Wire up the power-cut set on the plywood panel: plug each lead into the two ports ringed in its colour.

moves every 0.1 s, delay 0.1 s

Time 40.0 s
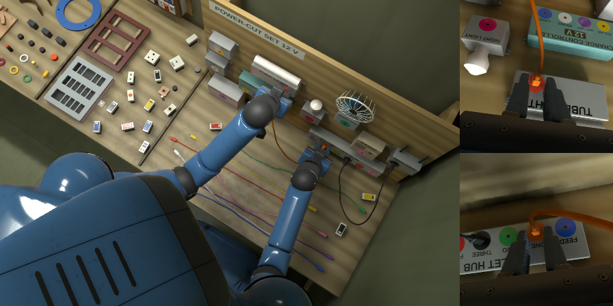C574 R574862356542565564416501554024e520819245 L534804381536575556416500554024e460809314

R498499497 L499498498
R494495492500500501500 L496495493499500500500
R491491488499501501500 L492491489499499500500
R491488486499506500500 L488487487500494500500
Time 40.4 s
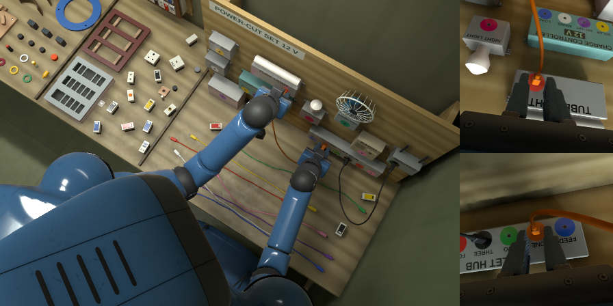C574 R573861355542565564416500555024e519820243 L533803380536575555416500554024e460809314

R493488486500511501500 L484488487501489501500
R495490486500515501500 L479495489501486501500
R497493487500517501500 L475504492501483500500
R499495486499518501500 L470512494500482500500
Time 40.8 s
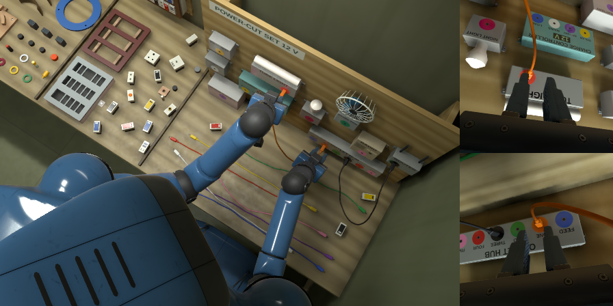C574 R570856348551566555427499569024e516820239 L525799374525575561408500539024e459811310

R500497485499518502500 L468517496501482500500
R500498484500517502500 L467522498501482500500
R500500483499517501500 L467526499501482500500
R500502482499517501500 L468528499501482500500
